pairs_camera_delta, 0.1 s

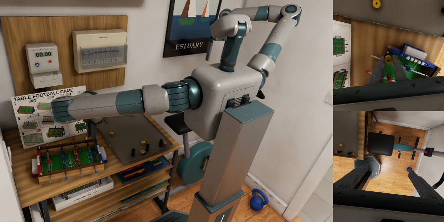R 311 -340 1597, -14 84 53, 81 -21 54, 128. L -437 147 1463, -14 83 54, 80 41 -43, 25. Base. Camera 1903, 14 -83 -53

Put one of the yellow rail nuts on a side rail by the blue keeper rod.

R: position x=+0 y=+0 z=+0 rotation rx=+0.0 ry=+0.0 rz=+0.0 | L: position x=+0 y=+0 z=+0 grip=-25 | base forward=+0 left=+0 turn_left=+0.0
